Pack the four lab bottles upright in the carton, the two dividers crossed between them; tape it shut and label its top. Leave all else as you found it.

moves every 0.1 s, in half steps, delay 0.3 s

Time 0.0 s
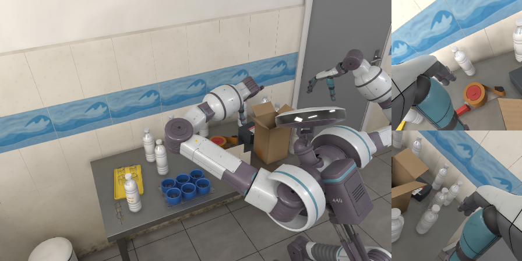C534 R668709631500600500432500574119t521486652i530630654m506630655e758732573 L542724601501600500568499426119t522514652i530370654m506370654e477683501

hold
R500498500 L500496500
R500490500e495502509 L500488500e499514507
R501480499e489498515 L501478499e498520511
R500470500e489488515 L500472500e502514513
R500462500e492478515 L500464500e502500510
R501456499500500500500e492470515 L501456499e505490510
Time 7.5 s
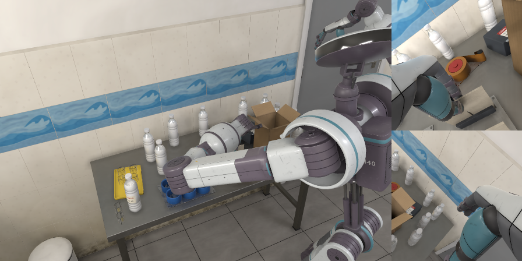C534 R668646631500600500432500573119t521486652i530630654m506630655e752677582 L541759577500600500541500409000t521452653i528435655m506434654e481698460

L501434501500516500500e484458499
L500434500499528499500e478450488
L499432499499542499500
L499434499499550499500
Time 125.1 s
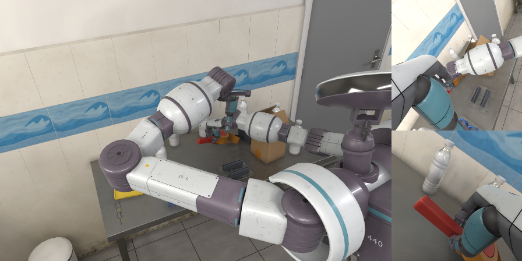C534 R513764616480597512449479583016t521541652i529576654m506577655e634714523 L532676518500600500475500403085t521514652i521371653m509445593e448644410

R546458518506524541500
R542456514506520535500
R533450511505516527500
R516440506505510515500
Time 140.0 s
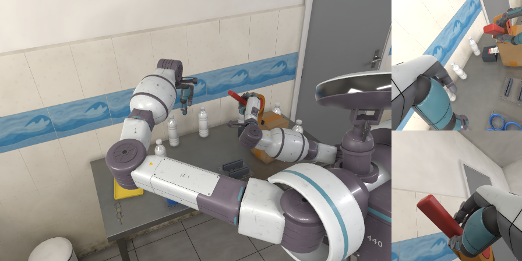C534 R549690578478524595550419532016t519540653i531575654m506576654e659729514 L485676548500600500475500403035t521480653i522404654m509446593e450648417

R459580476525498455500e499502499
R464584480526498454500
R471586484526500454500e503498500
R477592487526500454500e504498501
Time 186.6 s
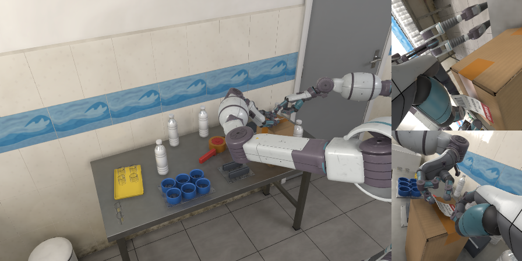C534 R616732606469593482407474526000t544596617i540636650m508550580e766684577 L597726592591526532477470592008t522462653i523422655m509446593e542689490

hold
hold
R499498501 L497498503
R499500501 L496502502i499499500
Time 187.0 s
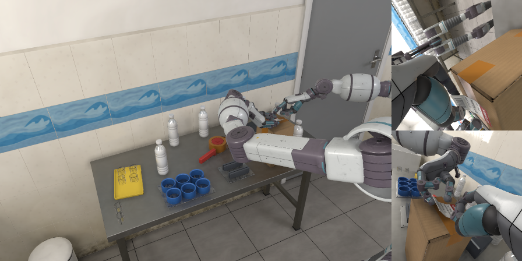C534 R615732606469593482407474526000t544596617i540636650m508550580e765684577 L597726592591526531477471593008t522462653i523422655m509446593e542688491

hold
L499500499
hold
Li499501500
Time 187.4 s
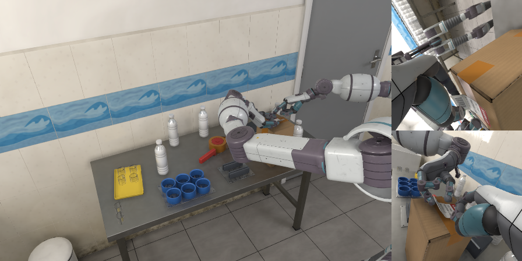C534 R615732606469593482407474526000t544596617i540636650m508550580e765684577 L596726593591526531477470593008t522462653i523421655m509446593e542688491

hold
hold
hold
hold
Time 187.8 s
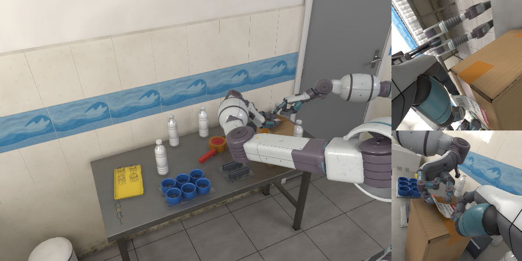C534 R615732606469593482407474526000t544596617i540636650m508550580e765684577 L596726592591526531477470593008t522462653i523421655m509446593e542688491

R499512499
R499522499
R498526496
R499520499
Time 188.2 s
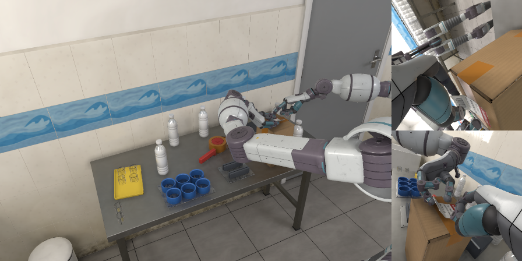C534 R615732606469593482407474526000t544596617i540636650m508550580e765684577 L596726592591526531477470593008t522462653i523421655m509446593e542688491

R503512497
R507508495
R512508490i500499500
R518506484
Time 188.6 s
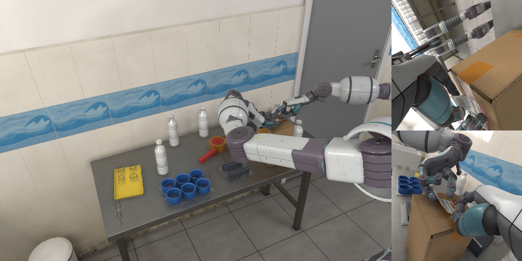C534 R615736606468593482407473526000t544596617i540637650m508550580e765686576 L596726592591526531477470593008t522462653i523422655m509446593e542688491

R523504481i500496501
R525502482i499494502
R515502489i499493502
R505504494
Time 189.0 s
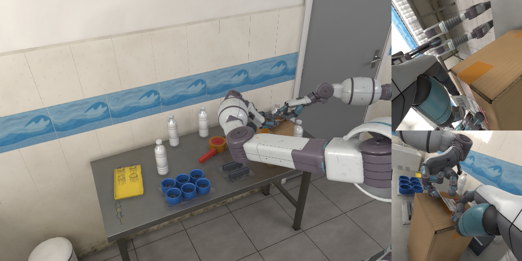C534 R617736604468593482407473526000t544596617i541640648m508550580e768686575 L596726592591526531477471593008t522462653i523422655m509446593e542688491

L501500499
R501504499 L503500494
Ri500494503 L505498486
Ri500493503 L508498480
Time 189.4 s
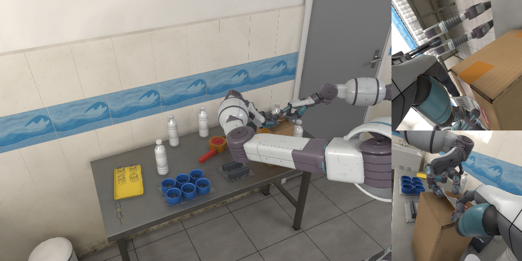C534 R620736601468593482407473526000t544596617i540639648m508550580e771685574 L596726592591526531477470593008t522462653i523422655m509446593e542688491

L509498478i499498500
Ri499492504 L508498480i500499500
Ri499492504
Ri499492503 L500500497
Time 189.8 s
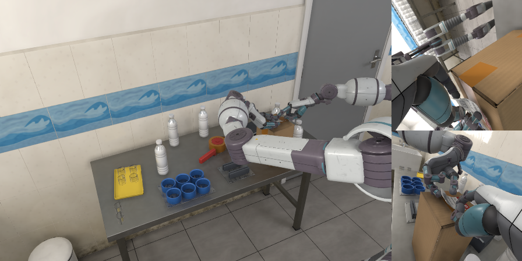C534 R620736601468593482407473526000t544596617i541638648m508550580e771685574 L598726589591526531477470593008t522462653i523422655m509446593e539689487

hold
Ri499494502
Ri499492503 L497498500
L477482493
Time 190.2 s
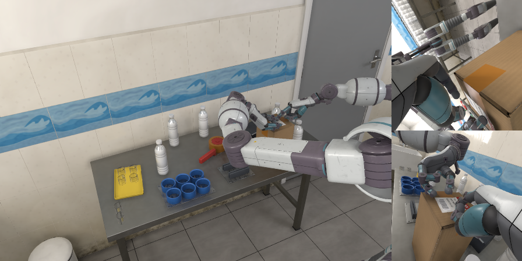C534 R620736601468593482407473526000t544596617i540637650m508550580e771685574 L599726587591526531477470593008t522462653i523422655m509446593e538690486

L451464485501500501500
R503506494 L431450478510504507500
R505506488 L421446474520508513500
R509506481i499492502 L414442470529512518500e453432460
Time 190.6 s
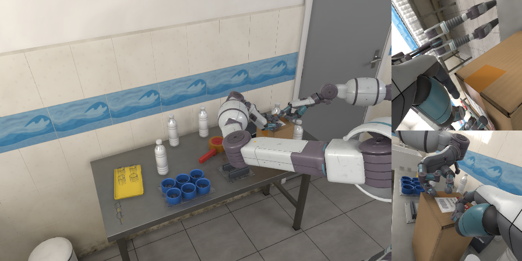C534 R620736601468593482407473526000t544596617i541637650m508550580e771685574 L597725587591526531477471593008t522462653i523422655m509446593e537689485

R510506474 L409438469535514521500e450416454
R511506470 L407434469536514522500e455424448
R510508471 L407436469535514524500e462442447
R506508470 L407438469537514525500e464450445
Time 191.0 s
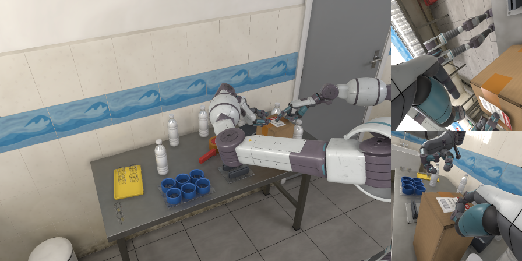C534 R621736599467593482408472526000t544596617i540636650m508550580e773685573 L578712580590530530486453587008t522462653i523422655m509446593e527675475

R500506473 L412442471534514523500e468456446
R489506476i500495502 L444464481522510515500
R479506484e482498511
R475508488 L500500503
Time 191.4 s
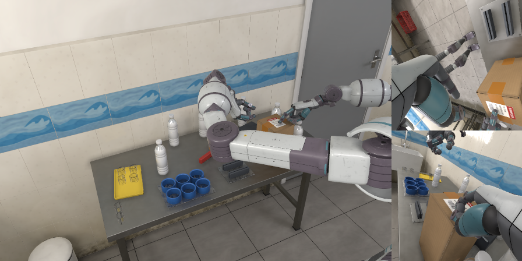C534 R623736594467593483408472526000t544596617i540634650m508550580e776684572 L561700574588537530503433574008t522462653i523422655m509446593e521666466

R474506496i500497501
R475508504i500499501
R478508512
R483506522i499500500
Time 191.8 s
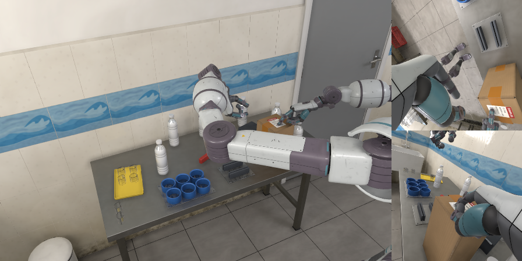C534 R620735590467593482408472526000t544596617i540633651m508550580e774684573 L554696572587540530510427567008t522462653i523422655m509446593e518663462

R487506526
R487506529i498500500
R489506527i497499500
R489506527
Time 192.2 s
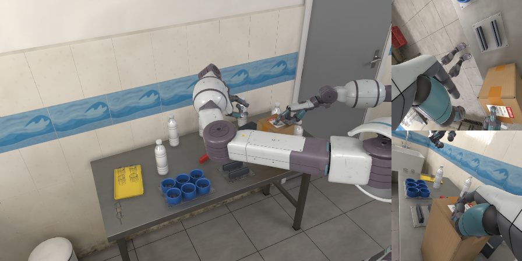C534 R615736593468593482407473525000t544596617i542634650m508550580e768686575 L554696572587540530510427567008t522462653i523422655m509446593e518663462

R489504527i497498501
R487504529
R490506529i497498501
R497506527
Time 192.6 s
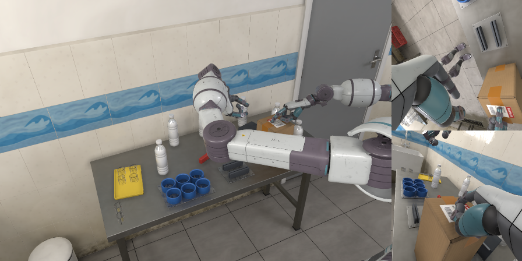C534 R613736598468593482407473525000t544596617i541636649m508550580e765687576 L554696572587540530510427567008t522462653i523422655m509446593e518663462

R504506522e494494503
R512506519e504492501
R519504515e510492498
R523506510
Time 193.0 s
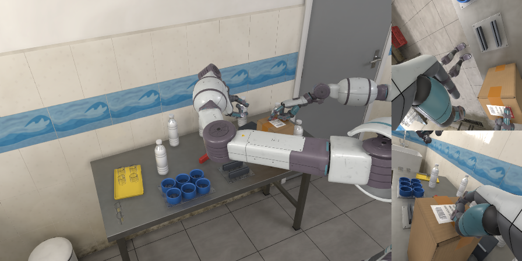C534 R611736604468593482407473525000t544596617i540637649m508550580e763687577 L554696572587540530510427567008t522462653i523422655m509446593e518663462

R523500510
R519486509i499496502
R517466508i499495502
R524448506i500498501
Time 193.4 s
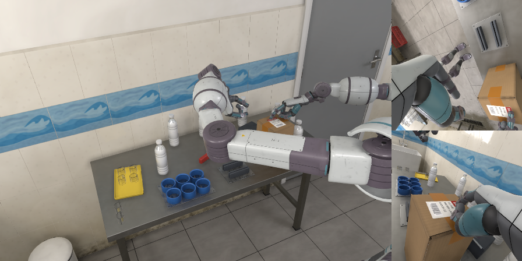C534 R615736606468593482407473525000t544596617i539638649m508550580e765686576 L554696572587540530510427567008t522462653i523422655m509446593e518662462

R540440504i501501499
R571438505i502503499
R599440504e579458467
R614440506e590454458
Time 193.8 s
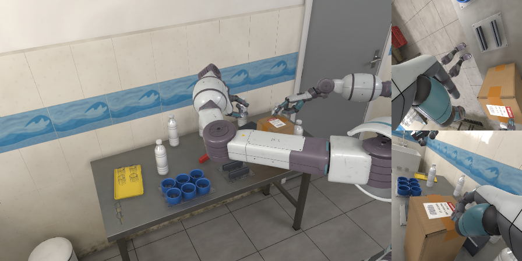C534 R619730608469593482407474526000t544596617i538633651m508550580e768683576 L554696572587540530510427567008t522462653i523422655m509446593e518662462

R609444505e581458455
R568466503
R523486502
hold
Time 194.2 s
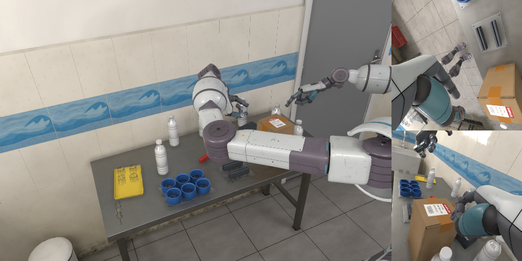C534 R640715609469593483407474526000t544596617i540636650m508550580e788673567 L554696572587540530510427567008t522462653i523422655m509446593e518663462

hold
hold
R503500500
R506500497 L504498498
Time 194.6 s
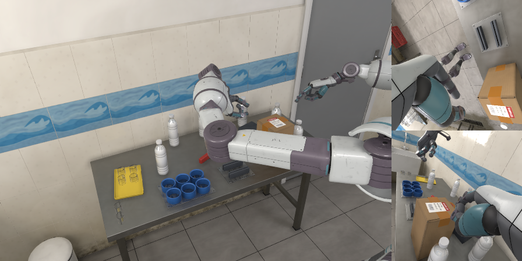C534 R646712609469593482407474526000t544596617i540636650m508550580e790672566 L554696572587540530510427567008t522462653i523422655m509446593e518663462

R506502500 L504500498
hold
hold
hold
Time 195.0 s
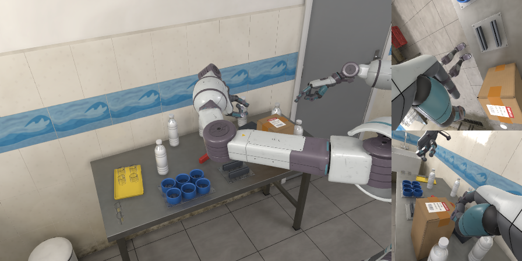C534 R646712609469593482407474526000t544596617i540636650m508550580e790672566 L554695572587540530510427567008t522462653i523422655m509446593e518662462

hold
hold
hold
hold
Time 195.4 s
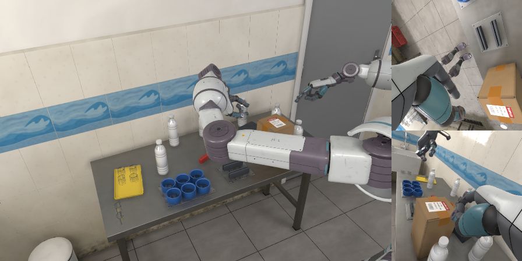C534 R646712610469593482407474526000t544596617i540636650m508550580e790672566 L554696572587540530510427567008t522462653i523422655m509446593e518662462

hold
hold
hold
hold
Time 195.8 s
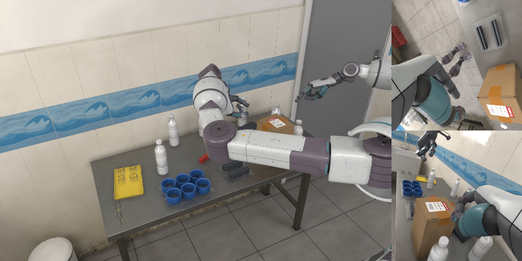C534 R646712610469593482407474526000t544596617i540636650m508550580e790672566 L554696572587540530510427567008t522462653i523422655m509446593e518662462

hold
hold
hold
hold
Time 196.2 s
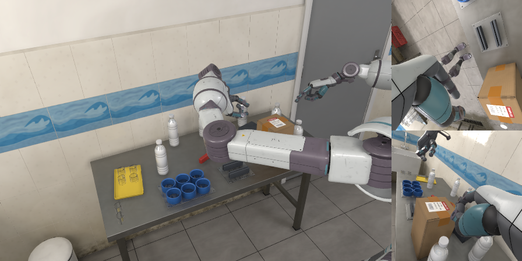C534 R646712610469593482407474526000t544596617i540636650m508550580e790672566 L554696572587540530510427567008t522462653i523422655m509446593e518662462

done
